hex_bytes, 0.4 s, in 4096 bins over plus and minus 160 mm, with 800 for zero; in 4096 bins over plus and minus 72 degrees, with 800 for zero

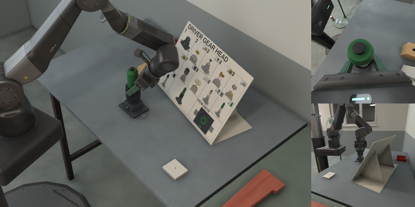R -85 1130 1338, -58 78 24, 37 -1 93, 57. Base. Camera 2022, 0 67 74, 100 0 0

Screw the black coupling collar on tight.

8098018075C77FEACC90B800800800
